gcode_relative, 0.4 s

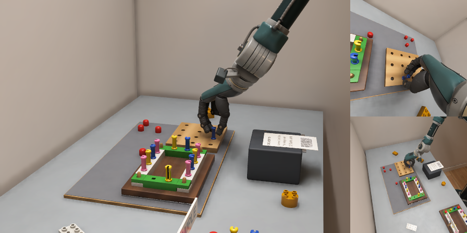R 88 -672 49, -1 0 -100, 10 -100 0, 17, tips 15 31 124, 23 63 125, 6 62 125, -10 40 66, -22 39 60. Base. Camera 829 74 443, -60 -73 -33, -77 64 0

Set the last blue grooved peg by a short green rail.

G91 G1 X0.0 Y0.0 Z0.0 A0.0 B0.0 C0.0 S5.0
M100 (thumb) 0.1 2.0 0.0
M100 (index) 0.0 -3.8 0.1
M100 (middle) 0.0 -5.1 0.1
